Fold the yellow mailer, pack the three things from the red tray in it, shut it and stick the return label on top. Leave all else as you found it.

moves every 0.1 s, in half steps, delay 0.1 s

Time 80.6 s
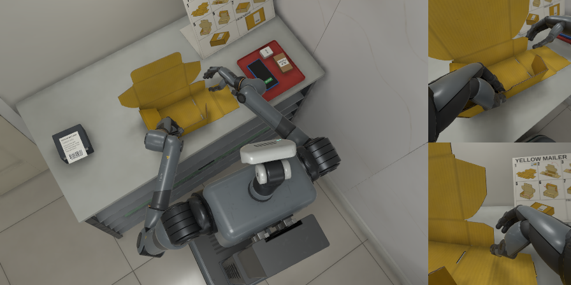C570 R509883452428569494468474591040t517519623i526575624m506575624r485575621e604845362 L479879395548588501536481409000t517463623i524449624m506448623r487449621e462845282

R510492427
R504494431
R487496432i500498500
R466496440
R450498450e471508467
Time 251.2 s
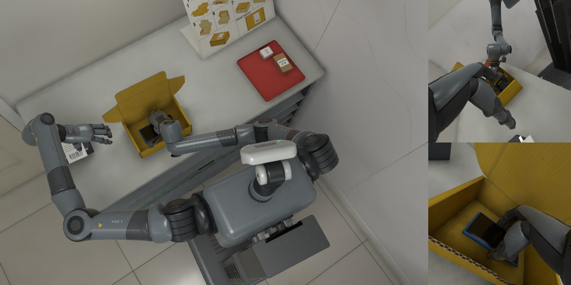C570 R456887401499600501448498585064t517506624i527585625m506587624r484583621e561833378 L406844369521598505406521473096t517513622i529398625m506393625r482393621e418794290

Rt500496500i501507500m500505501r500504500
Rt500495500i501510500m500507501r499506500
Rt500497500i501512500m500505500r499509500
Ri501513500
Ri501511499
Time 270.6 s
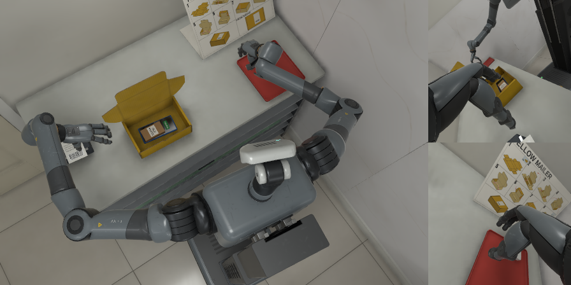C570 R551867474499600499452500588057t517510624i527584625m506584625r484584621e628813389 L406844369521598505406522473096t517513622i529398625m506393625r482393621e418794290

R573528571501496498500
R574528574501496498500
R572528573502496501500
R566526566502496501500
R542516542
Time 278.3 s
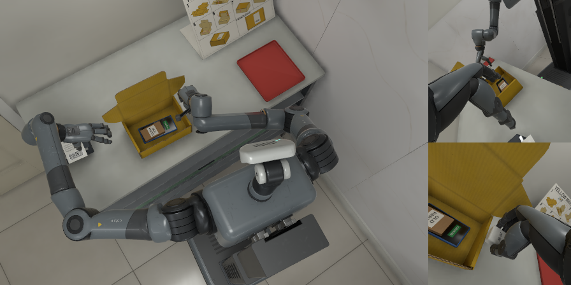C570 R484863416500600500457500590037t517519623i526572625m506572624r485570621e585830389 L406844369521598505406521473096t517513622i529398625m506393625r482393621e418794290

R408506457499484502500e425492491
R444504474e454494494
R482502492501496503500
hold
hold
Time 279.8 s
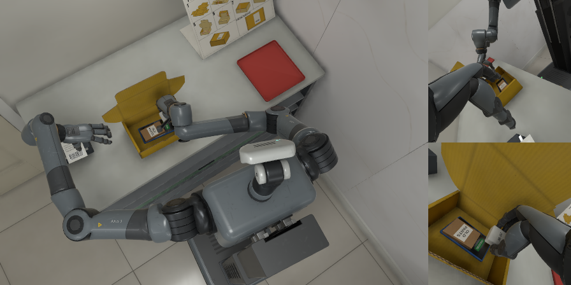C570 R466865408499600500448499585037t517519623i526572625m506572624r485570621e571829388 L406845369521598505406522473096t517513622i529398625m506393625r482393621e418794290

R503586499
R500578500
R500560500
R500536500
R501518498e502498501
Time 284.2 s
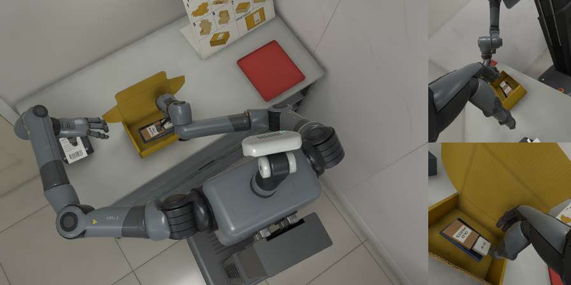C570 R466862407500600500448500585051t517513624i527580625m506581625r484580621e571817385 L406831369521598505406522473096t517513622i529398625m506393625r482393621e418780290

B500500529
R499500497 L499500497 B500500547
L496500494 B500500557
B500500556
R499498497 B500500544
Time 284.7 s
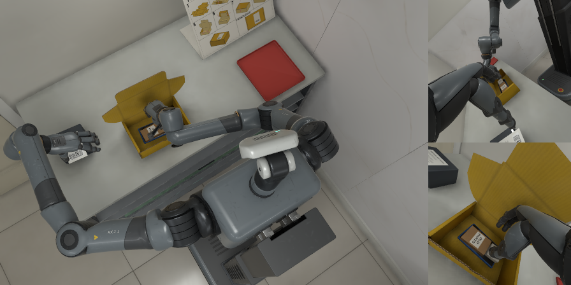C570 R454862397500600500438500579051t517513624i527580625m506581625r484580621e561817387 L398831352520598507410521462096t517513622i529398625m506393625r482393621e419780275

B500500525
R504500506
L505500509
hold
R500500500
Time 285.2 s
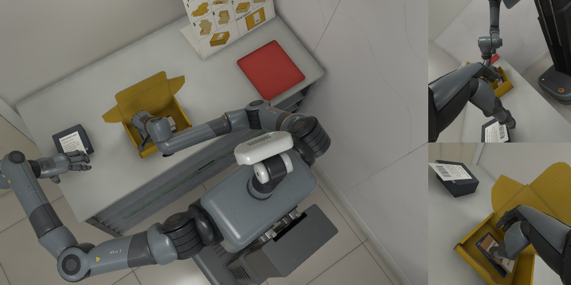C570 R446862389500600500432500573051t517513624i527580625m506581625r484580621e553817388 L394831339519598510414522454096t517513622i529398625m506393625r482393621e422780264

hold
hold
hold
hold
R529490518504480502500t500498500i500503500m500503500r500503500 L517506543508512506500t500498501i500501500m500502500r500504500
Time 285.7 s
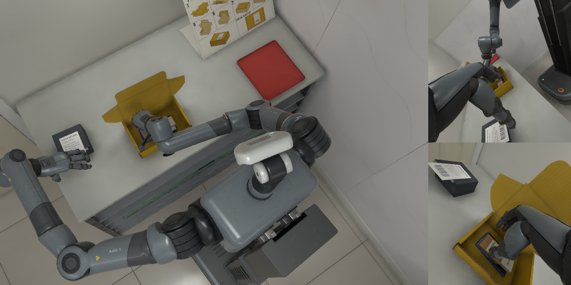C570 R446862389500600500432500573051t517513624i527580625m506581625r484580621e553817388 L394831339519598509413522455096t517513622i529398625m506393625r482393621e422780264

R557480533510460502500t500492500i501508500m500508500r499509500 L533514581516522512500t500492502i499506500m500508500r501509500
R572476545512452503500t500492500i501508500m500508500 L543516602519528516500t500489502i499510500m500512500r501513500
R574476545510452502500m500506500 L542514604519528516500t500489501m500512500r501513500
R571474542510452502500e594456553 L540516603520528514500t500496500i500498499m500499500r500504500
R568474538511452501500r500501500e593444550 L536518598520526514500t500494500i500498500m500499500r500503500
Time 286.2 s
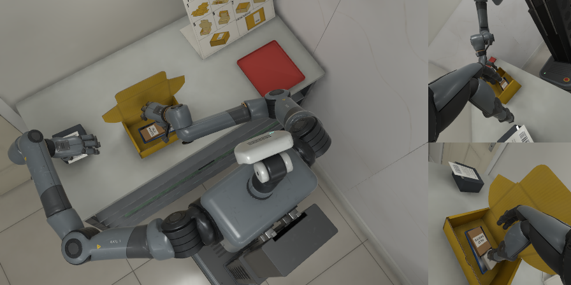C570 R459857398496600508412493547067t517505624i527588625m506588625r484589621e572814399 L402834359513597519405517474079t517502624i528409625m506405625r483406621e422786276

R566474538511454501500e591436542 L537520597520526514500t500500499i500500499m500503500r500502500
R567476540510454502500e587426536 L537518597519528516500t500496500i500503500m500505500
R571478542510452502500 L539516600521528516500i500503500m500505500
R571476542510452502500 L537516595520524514500t500497500m500501500
R565476541511452501500 L524510558512516508500t500492500i500504500m500501500
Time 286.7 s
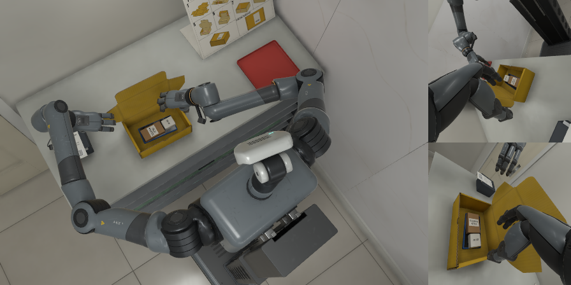C570 R477851409489598515401488504068t516504624i527589625m506589625r484589621e596796410 L411839386507594534400507502073t517497624i528409625m506407625r484410621e425790298

R557478540511452501500 L505502518505506504500t500499500i500499500
R542480537510454502500 L497500496t500494500i500503500m500503500
R527480537510456502500 Lt500503500i500500499m500502500
R514484542511456501500e487438514 Li500501500
R505486542511456501500e480474510 L499500502i500499500
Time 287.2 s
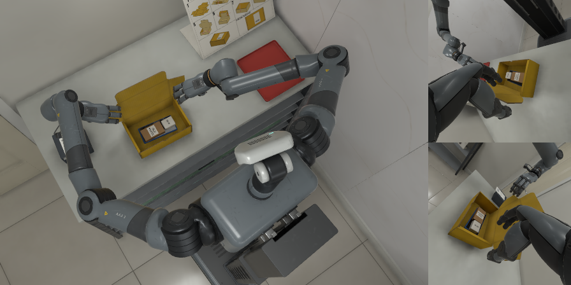C570 R490845419479596519409487461068t517504624i527589625m506589625r484589621e606770415 L414840393506592539400502510065t517492624i527412625m506410625r484410621e427790304

R496488538511454501500e473502510
R488488536511452501500 L501500503
R482488534510452502500
R479490535510452502500
R480490537513452501500
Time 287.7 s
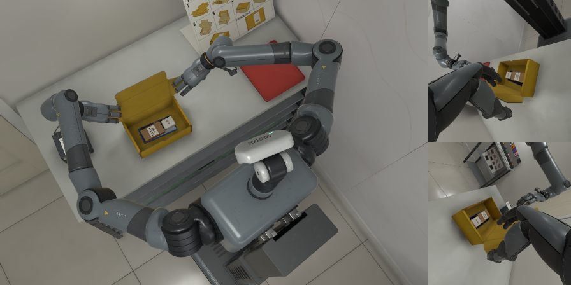C570 R489841430469593518433492426068t517504624i527589625m506589625r484589621e598770417 L414841394506592539400502509068t517495624i527411625m506410625r484410621e427790304

R481490535513452501500
R489492524508468502500
R496496509
hold
R501500498500500500500
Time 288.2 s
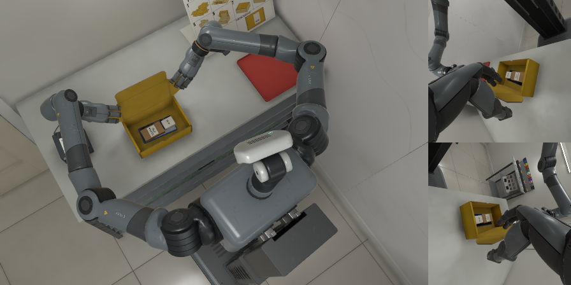C570 R484839436462592514461497408068t517504624i527589625m506589625r484589621e588774419 L414841394506592539400502509068t517495624i527411625m506410625r484410621e427790304

hold
L500500500
hold
L499500497
R493504497 L505504503t500501500
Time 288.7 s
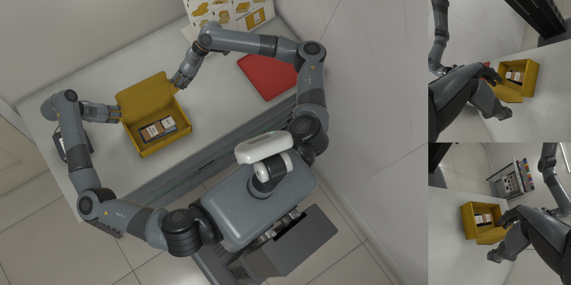C570 R484839436462592513461497408068t517504624i527589625m506589625r484589621e588774419 L414841394506592539400502509068t517495624i527411625m506410625r484410621e427790304

R475516488 L523516517
R457526482e462512502 L537526530
R449530481 L541530535500502500500
R459524483500502500500t500504500i500497500m500496500r500496500 L536524528500498500500t500496500i500504500m500504500r500505500
R485512484495510502500t500505500i500498500m500498500 L520512505498488495500m500505500e498508490
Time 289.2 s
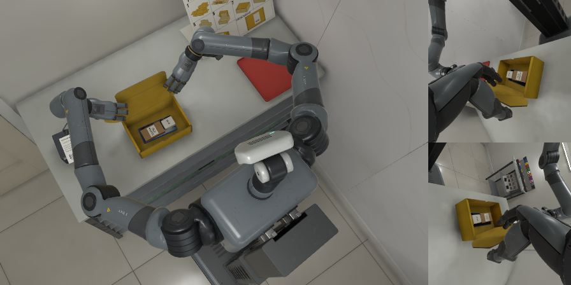C570 R477844433462592513461497408068t517504624i527589625m506589625r484589621e581777419 L421845399506592539401502510069t517496624i527411625m506410625r484410621e430792307

R506498487490518502500t500501500i500500499m500499500r500499500 L509498486496480489500t500496500i500504500m500505500r500505500
R514492489488522503500i500496500m500495500 L505494480495476487500t500501500i500505500m500505500r500501500
R512494488488524503500i500495500 L506494483497476488500t501492500m500502500r500502500
R509500486491524505500i499494500m500495500 L506498487502476490500t502480498i499510499m500504499r500503500
R506504487497524507500i500495500m500495500 L508502488505476494500t503469495i499514498m500506498r500505500
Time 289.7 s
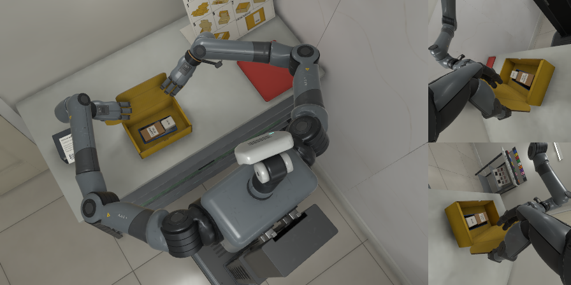C570 R476845430463592511447489416061t516506624i527584625m506584625r484588621e585778419 L424846397508593537401511493059t516493624i527417625m506417625r484414621e429795301

R507506486501526507500i500495500m500495500e537484497 L510504489508474497500i499512499
R507508486505526509500i500495500m500495500e534478498 L513506491510474498500t503474493i499515497m500512498
R505510485507526510500i500495500m500495500 L517508492511476501500t502483495i499511498m500511499r500504500
R502514486507524510500i500495500m500495500r500501500 L516510494512478503500t501487496i499509498m500511499r500504500
R500516487511518510500i500495500m500495500 L515512496514482507500t501494499i500504500m500507500
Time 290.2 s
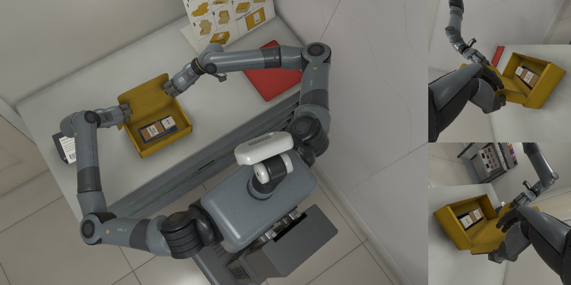C570 R478846427461589522430486430055t514505623i526576625m506577625r484588621e593774418 L426847395501590544405514472012t518462619i525438622m506429622r484418621e429800287

R498516486515514511500i500495500m500495500 L513512495516486508500t500496500r500503500
R497514483515512509500i500495500m500495500 L515512496515488509500t500499501i500501501m500503501
R499516484515512509500i500495500m500495500 L515514496515488509500t500497500i500502500m500503500r500503500
R498514486516514512500i500495500m500495500 L516514499517488510500m500503500
R496514489517514510500i500495500m500495500 L513514500515488509500t501491497i500505499m500504500r500503500e512510466
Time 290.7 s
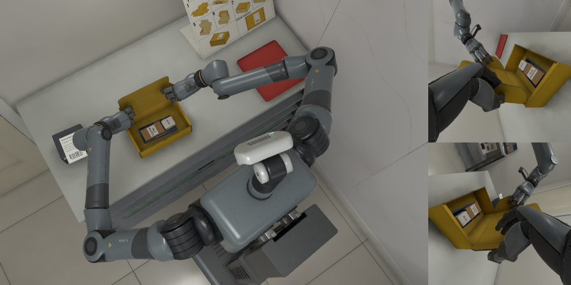C570 R477849423457582537423488438048t515504623i526569625m506569625r484589621e599780415 L429850394488583555409513460004t518460620i525442622m506437623r485422621e431805275

R494514493514514509500i500495500m500495500 L511514501511486510500m500503500r500503500
R494512495512514508500t501504501i500499500m500499500 L506514501511486510500t502491497r500503500
R495514497513514506500t502516500i500494498m500498499r500498500 L506516501510488507500t502491497i500506498m500503499
R494512499513514506500t503527497i499489496m500495497r500496500 L505518503510488507500t503492498m500502500
R494512499513514506500t503531495i499486495m500493497r500495500 L505520503510486507500t503494499i500505499r500502500
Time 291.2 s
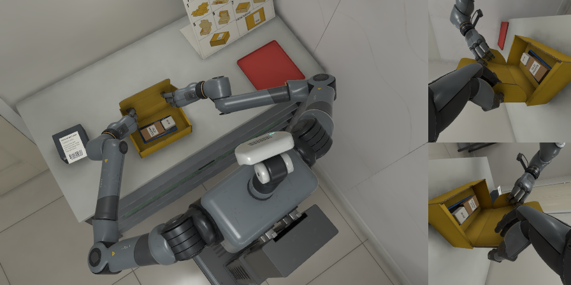C570 R477851421457574552416489446039t516508624i525563624m506564625r484589621e604801404 L432851394474574562414511451000t516458619i524443622m506441622r485426621e434807267

R494512499513516506500i499491497 L505522503508486506500t503495499i500504499
R492512498510516507500t502520494i499488497m500490498r500496500 L507520503508488506500t503496499r500502500
R494510499508512506500t501515495i499490498m500490499r500496500 L505516503508490506500t502498500i500502500m500500501
R497506501505506503500i499490498m500491499r500496500 Lt502500500i500500501m500499501
Ri499490498m500493500r500496500 L501510503t502501501i500499501
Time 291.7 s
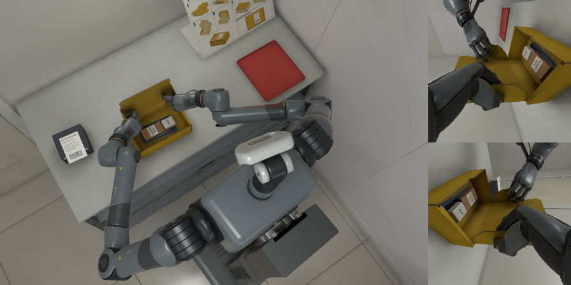C570 R476853420460566563411488456000t517534620i524548621m506552621r484583621e604816391 L433853394463566565419512442000t516459621i524444623m506442623r485428621e441814263

Rt502510497i499492498r500497500 Lt502501501
Rt503516495i499490497m500493499r500496500 Lt501496499i500502499m500501500r500501500
R500508504501502498500t504520493i499490496m500493498r500496500 Lt501485494i499508497m500504498r500502500
Rt504524491i499489495m500491497r500496500 Lt503477489i499512495m500507497r500504499
Rt504525491i499487494m500491496r500496499
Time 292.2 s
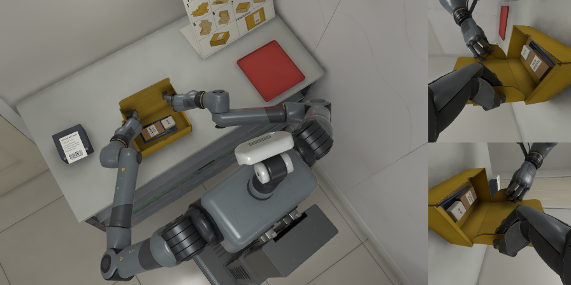C570 R476853420460565565411488457000t516532622i523545622m506549624r485577621e604817390 L433854394462566565419511442000t517461622i524445623m506443623r485429621e442814263

Rr500496499 Lt503480491i499511495r500503500
Rr500496500 Lr500502500
Lt503480491i499512495m500505498r500502500
Rt506526490r500497500 Lm500506498r500502500
Lr500502500
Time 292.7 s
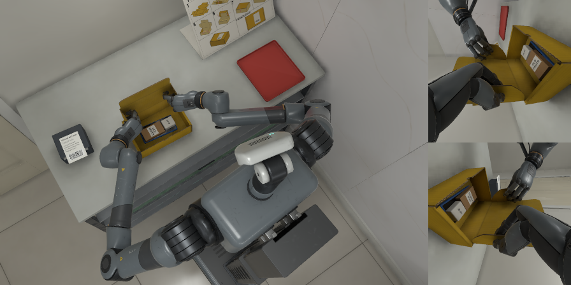C570 R476852420460565565411489457000t516531622i523543622m506548624r485571621e603817390 L433854394462566565419511442000t517459621i524445623m506444623r486434620e442814263

R497510505r500497500 L502500505
R489510499 Lt504479491i499513495r500502500
R487512494504500502500 L504504502504500502500
R495520487515500509500r500497500 L509512491515500509500
R506528483524500515500 L512520484525500516500r500502500
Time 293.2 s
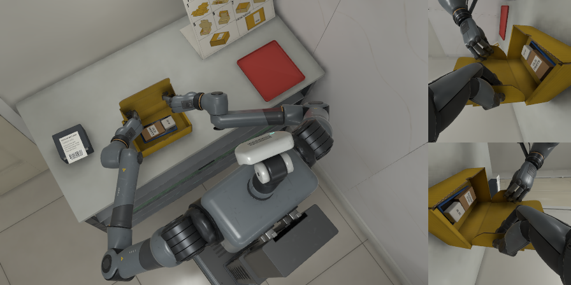C570 R474853418459563566411488456000t517531622i523544623m506546624r486568621e602818389 L434855394461564567419512442000t517459621i524445623m506445623r486437620e442815263

R509532480528500515500 L512524479529500518500
R508532482530500516500r500497499 L513524482529500518500
R507534486530500516500 L512526484529500518500i499514494r500502500
R509536486530500516500 L511530485529500518500
R509538486530500516500 L508530484529500518500
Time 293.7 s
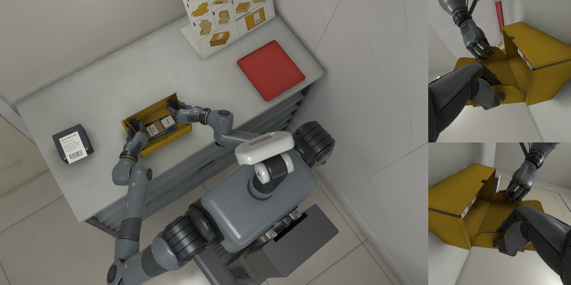C570 R476858414452537579413486453000t517531622i523544623m506546624r486563620e602832360 L437860389453537580418514445000t517459622i524445624m506445623r486439620e447816255

R508538488530500516500 L507530486529500518500r500502500
R507540490530502516500 L506532487529500518500
R506534492526502515500 L506526492525500516500
R502522496e471496473 L505514498r500502499
R500510500
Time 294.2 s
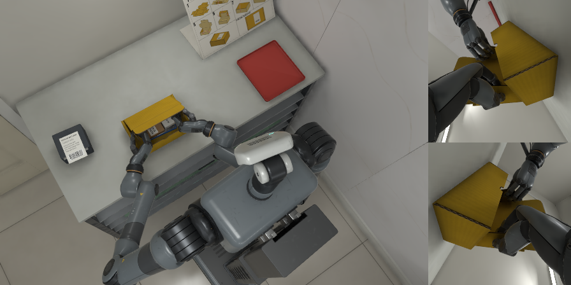C570 R478864411449509585415485450000t517531622i523544623m506546624r486563620e586834327 L438866386449510585416514448000t517459622i524445624m506445623r486441620e444814256

hold
R499506502500500500500 L500500500500502500500
L500500500
L501500503500500500500
hold
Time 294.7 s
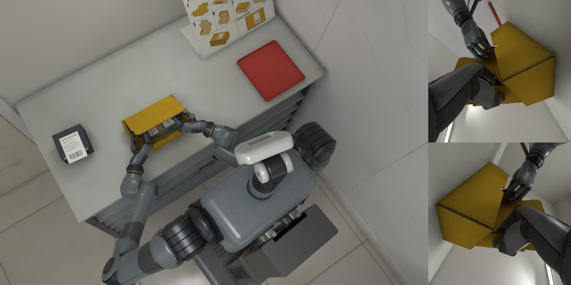C570 R478865411448508585415485450000t517531622i523544623m506546624r486563620e586834327 L438866386449509586415514449000t517459622i524445624m506445623r486443619e444814257

hold
Rt506526490i499486493r500499500
Rt504516496i499492496m500496498
Rt501503499i500499499m500499499r500501500
R499506502t500499500i500501501m500501500
Ri500502501m500502500r500503500
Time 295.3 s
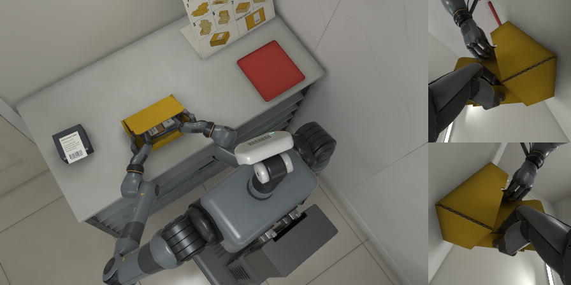C570 R478865411448508585415485450000t517530623i523544623m506546624r486563620e586834327 L438866386449509586416515448000t517459622i524445624m506445623r486443619e444815257

Rt500499500i500502501m500502500r500503500
Rt501499500i500502501m500503500r500503500
Rt501494500i501510501m500511500r499508501
R500500500t501494500i501515501m500511500
Rt501495500m500512500r500504501
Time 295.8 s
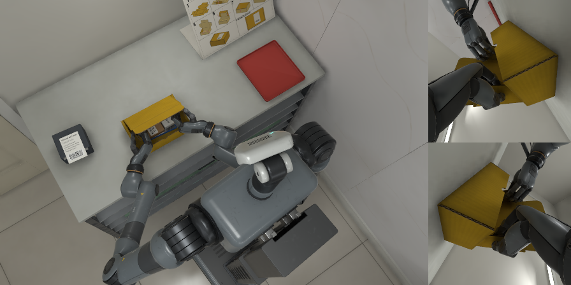C570 R478865411449508585415485450008t516526623i524549624m506551624r486568620e585834327 L438866386449509586416515448000t517459622i524445624m506445623r486443619e444815257

Ri501509500r500500501
R509500486t500497501i501507500m500507501r500502500
R528496454t500497501i501507500m500507501r500503500e539488468
R548492434r500501500e561478454 L501502498
R565490442t500501500r500499500e564474453
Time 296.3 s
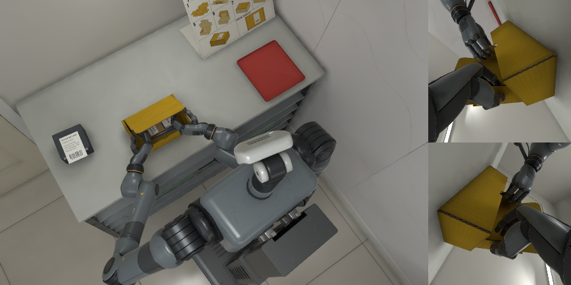C570 R481865407449509585415485450031t517519624i525566625m506566625r485574621e589833324 L438866386449509586416515448000t517459622i524445624m506445623r486443619e444815257

R573490472500502500500t500503500r500497500e561476469
R580492518497502501500t500504500r500496500e561482498
R575490546488506501500t500498500i501506500m500506500r500502500e554488516
R551482551472514503500t500491500i501512500m500511500r499509500e538492513
R525474540459520503500t500485500i502516500m500515500r499513500
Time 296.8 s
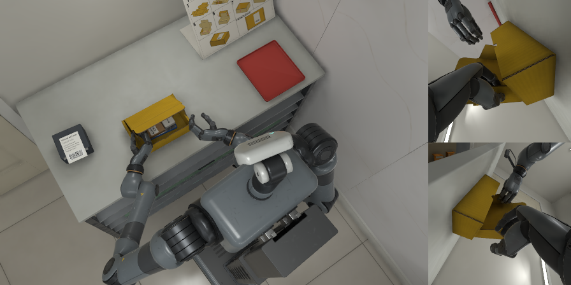C570 R500862404451512586413483453033t517521624i526570625m506570625r485571621e606828319 L438866386449509586416514448000t517459622i524446623m506444623r486442619e444814257

R511472534453524502500t500482500i502517500m500516500r499515501
R503472530453524502500t500482500i502517500m500518500r499516500
R503472530454524505500t500489500i501512500r499513500
R505474531454524505500
R505474531453524502500 L500500500
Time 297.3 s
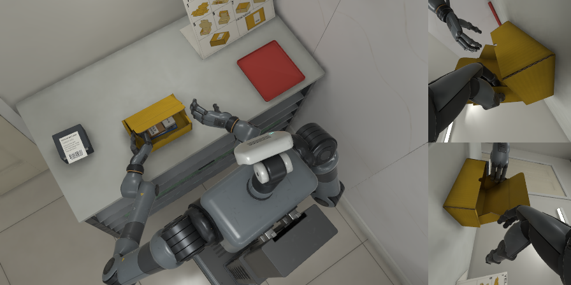C570 R505857413467546582407467482081t517497624i528595625m506595625r483593621e610828324 L438866386449509586416514448000t517459622i524446623m506444624r486442619e444814257

R504474533453524502500
R504474533453524502500
R504476533453524502500
R503478532453522502500
R496480531453522502500 Li499514493m500506497r500501500
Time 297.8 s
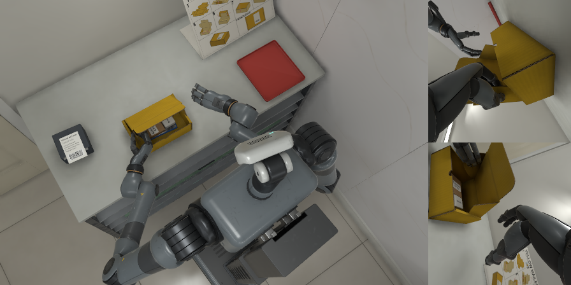C570 R506851421481578560408464518084t517496624i528597625m506597625r483596621e608831337 L438866386449509586416514448000t517459622i524446623m506444624r486442619e444814257

R483482532453524502500
R470488530453524502500e429518557
R458494529453524502500e432510574
R447500528453522502500e434502580
R438504528454522503500e432492583
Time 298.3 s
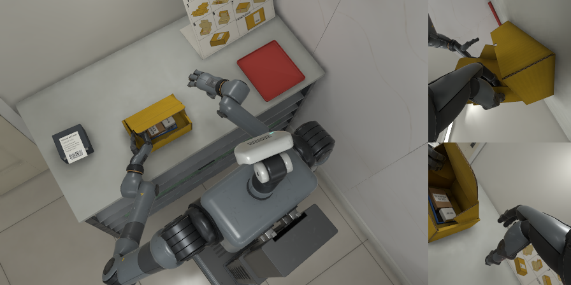C570 R501848428488596524416477550084t517496624i528597625m506597625r483596621e593835353 L438866386449509586416514448000t517459622i524446623m506444624r486442620e444814257

R430504527454524503500e431486576
R430506527454524503500e436478576 L502502501
R431506525452524504500e442470577
R432508528452524504500e441466570 Lt505479491
R430508527454524505500e440462562
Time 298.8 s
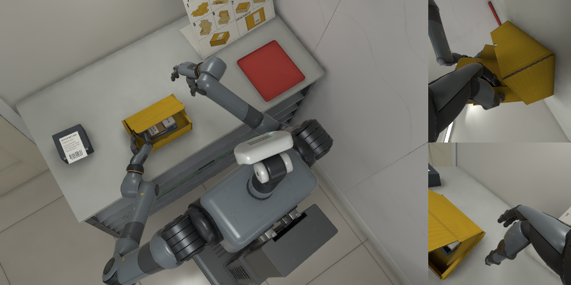C570 R482850433486597482430503571084t517496624i528597625m506597625r483596621e575831374 L438866386449509586416514448000t517459622i524446623m506444624r486442620e444814257

R429508524454522503500e439460555
R432510519454522503500e443458551
R430514507454524505500e445458538
R430518494454524503500e452460528
R429522471454524503500e462464524
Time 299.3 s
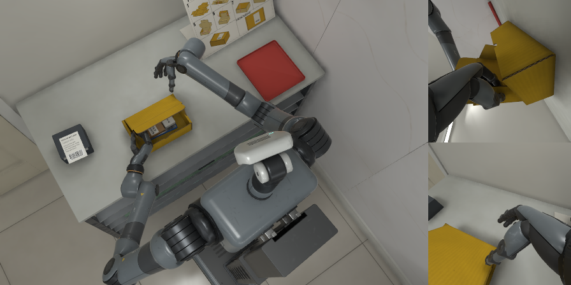C570 R463852437477581446445535576084t517496624i528597625m506597625r483596621e558819389 L438866386449509586416514448000t517459622i524446623m506444623r486442620e444815257

R428526455454524503500e471468520
R429530445454524503500e470472512
R440528450461520504500e472478507
R466516473479512503500e486490502
hold
